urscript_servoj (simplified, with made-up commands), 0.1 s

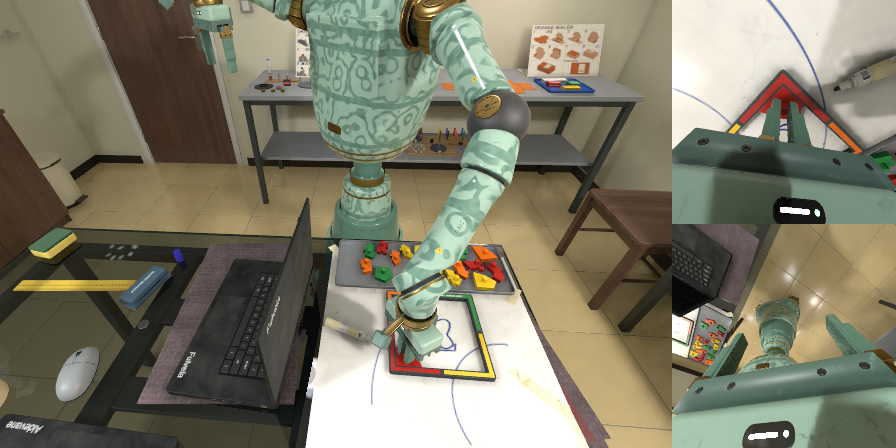R joints 121 39 -98 114 -103 110 -141, 385 -144 1207, 0 0 -100, 0 -100 0, 110. L joints 65 57 -110 56 116 -51 -5, 414 529 777, 1 0 -100, -26 -97 0, 11. Torso joints 409. Base. Camera 734 708 1390, -49 -60 -63, -76 65 -3
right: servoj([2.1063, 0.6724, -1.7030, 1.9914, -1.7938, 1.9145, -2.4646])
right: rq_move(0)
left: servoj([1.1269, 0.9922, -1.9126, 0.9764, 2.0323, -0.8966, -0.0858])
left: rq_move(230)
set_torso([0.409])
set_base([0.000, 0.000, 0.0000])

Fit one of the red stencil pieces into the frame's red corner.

right: servoj([2.1066, 0.6697, -1.7033, 1.9877, -1.7935, 1.9155, -2.4662])
left: servoj([1.1304, 0.9953, -1.9137, 0.9827, 2.0278, -0.8968, -0.0815])
left: rq_move(241)
set_base([0.000, 0.000, -0.0003])
